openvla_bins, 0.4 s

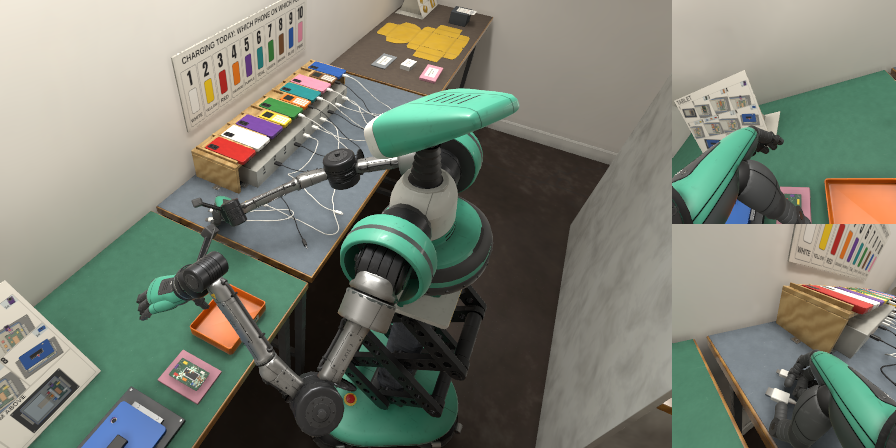R -401 -15 1389, -49 54 68, -6 -80 60, 11, tips 17 28 107, 17 66 108, 7 44 75, -10 40 66, -21 39 59. L -348 175 933, -5 56 83, 100 6 2, 96, tips 15 12 123, 21 -106 124, 4 -106 125, -13 -107 122, -28 -104 102. Base. Camera 1014, 6 -70 -72

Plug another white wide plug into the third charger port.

128 136 128 119 128 127 30 128 128 128 128 128 128 128 128 128 128 128 128 128 128 128 128 128 128 128 128 128 255 128 128 128 128 128 128 128 128 128 128 128 128 128 128 128 128 128 128
